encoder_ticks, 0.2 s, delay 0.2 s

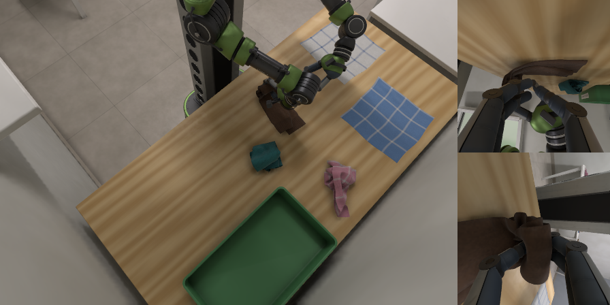R joints -22 -1 76 9 -89 -147, 267 -60 843, -82 17 -55, -54 12 83, 3, tips 0 -8 142, 12 12 146, -12 12 146. L joints -1 -11 82 68 -58 147, 359 24 866, -29 -73 -62, 93 -37 1, 4, tips 0 11 146, 12 -10 147, -12 -10 147. Torso joints 784. Base. Camera 587 -572 1750, -24 23 -94, 68 73 1
1800,2042,2908,2145,1035,370,3,0,-8,142,12,12,146,-12,12,146,2032,1922,2981,2827,1386,3718,4,0,11,146,12,-10,147,-12,-10,147,784,0,0,2048

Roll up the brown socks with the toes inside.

1839,2207,2610,2179,1032,258,0,0,10,133,12,-6,138,-12,-5,138,2032,1921,2982,2828,1386,3718,4,0,11,146,12,-10,147,-12,-10,147,784,0,0,2048
